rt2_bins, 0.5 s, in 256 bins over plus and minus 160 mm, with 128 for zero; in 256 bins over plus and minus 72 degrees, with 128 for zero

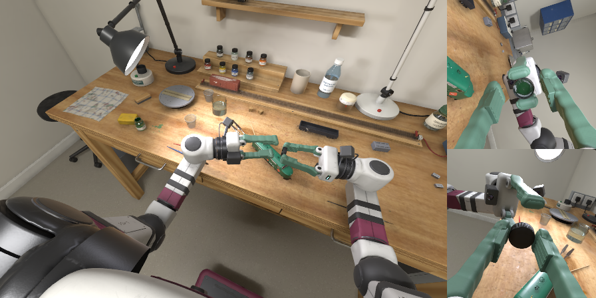R 478 -5 1033, -9 100 0, 100 9 0, 28. L 477 44 1036, 43 -90 -1, -2 -2 100, 44. Camera 120 29 1446, 57 25 -78, 40 -92 0

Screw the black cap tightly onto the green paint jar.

0 136 126 131 119 127 128 255 122 208 146 151 113 133 143
